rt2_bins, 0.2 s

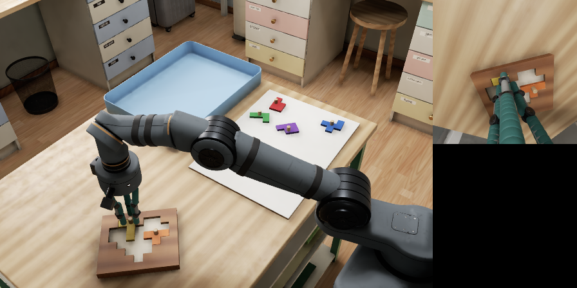R 672 262 43, 2 2 -100, -29 -96 -3, 22. Camera 24 652 957, 48 -55 -68, -78 -62 -5

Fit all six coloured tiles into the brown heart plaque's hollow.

0 128 122 148 133 123 122 202
